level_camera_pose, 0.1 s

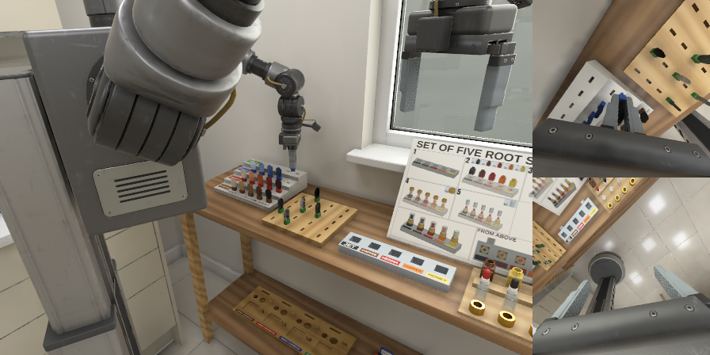R 226 113 436, 0 100 0, 38 0 -92, 110. L 70 450 1106, 0 100 0, -22 0 -98, 11. Base. Camera 584, -2 41 91, 100 6 0
R557528359500600500538500408110 L517613527500600500478500402011 B500500500

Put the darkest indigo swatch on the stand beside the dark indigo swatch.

L515611530500600500454500411000
